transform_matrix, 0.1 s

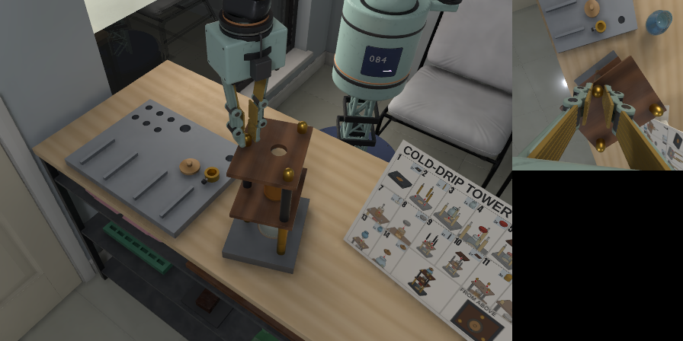R 818 -406 1159, 0 0 -100, -57 82 0, 21. Base. Camera 1480 -336 1774, -67 -5 -74, -8 100 1
matrix: -0.821 -0.571 0.001 0.818 -0.571 0.821 -0.002 -0.406 0.000 -0.002 -1.000 1.159; gripper: 0.021
base: 0.000 0.000 0.000

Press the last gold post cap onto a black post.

matrix: -0.821 -0.570 0.002 0.818 -0.570 0.821 -0.002 -0.406 0.000 -0.002 -1.000 1.155; gripper: 0.000
